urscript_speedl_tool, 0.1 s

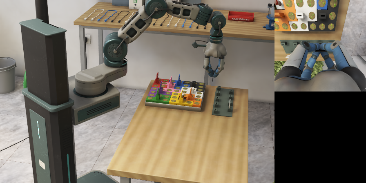R 370 824 1932, 1 100 0, 85 -1 53, 4, tips 0 -11 157, 12 0 157, 0 12 157, -12 0 158. Base. Camera 1740, 0 43 90, 100 -1 0

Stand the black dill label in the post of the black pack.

speedl(in_tool([0.159, -0.132, -0.001, 0.00, 0.00, 0.00]), a=5)
rq_move(255)
set_thumb([0.000, 0.000, 0.000])
set_index([0.000, 0.000, 0.000])
set_middle([0.000, 0.000, 0.000])
set_ring([0.000, 0.000, 0.000])
set_base([0.000, 0.000, 0.00])
